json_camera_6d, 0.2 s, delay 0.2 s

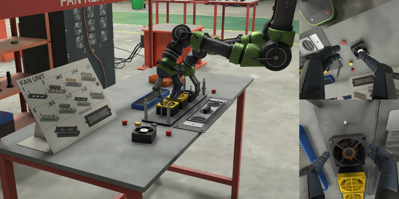R 182 -38 1948, 2 95 32, 89 13 -44, 97, tips 0 -58 145, 12 57 147, -12 56 147. L 68 -10 1481, 2 95 32, -80 21 -57, 44, tips 0 31 145, 12 -30 146, -12 -30 146. Base. Camera 647, -1 -95 -32
{"right": {"position": [0.182, -0.038, 1.948], "rotation": [0.462, -0.294, 0.837, 0.887, 0.131, -0.443], "gripper": 0.097, "thumb": [0.000, -0.058, 0.145], "index": [0.012, 0.057, 0.147], "middle": [-0.012, 0.056, 0.147]}, "left": {"position": [0.068, -0.010, 1.481], "rotation": [0.602, 0.250, -0.759, -0.799, 0.207, -0.565], "gripper": 0.044, "thumb": [0.000, 0.031, 0.145], "index": [0.012, -0.030, 0.146], "middle": [-0.012, -0.030, 0.146]}, "base": [0.000, 0.000, 0.000]}

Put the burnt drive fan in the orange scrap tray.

{"right": {"position": [0.183, -0.033, 1.950], "rotation": [0.462, -0.293, 0.837, 0.887, 0.135, -0.442], "gripper": 0.092, "thumb": [0.000, -0.053, 0.145], "index": [0.012, 0.053, 0.147], "middle": [-0.012, 0.052, 0.147]}, "left": {"position": [0.069, -0.010, 1.481], "rotation": [0.602, 0.250, -0.759, -0.799, 0.207, -0.565], "gripper": 0.044, "thumb": [0.000, 0.032, 0.145], "index": [0.012, -0.030, 0.146], "middle": [-0.012, -0.030, 0.146]}, "base": [0.000, 0.000, 0.000]}
